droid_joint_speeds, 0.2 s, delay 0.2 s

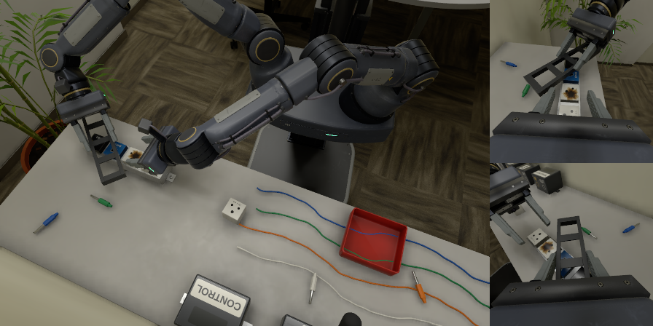R joints 55 31 0 74 42 74 65, 457 -525 84, 57 53 -62, 66 -75 -4, 57. L joints -50 78 -13 44 57 48 97, 460 -412 94, -10 -82 -57, -99 12 0, 62. Torso joints 413. Base. Camera 800 -31 798, -47 -14 -87, -28 96 -1

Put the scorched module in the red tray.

[0.02, -0.11, -0.01, 0.21, 0.17, -0.32, 0.00, 0.57, -0.01, 0.02, 0.00, -0.03, -0.01, 0.00, 0.03, 0.44, 0.000, 0.000, 0.000, 0.00]
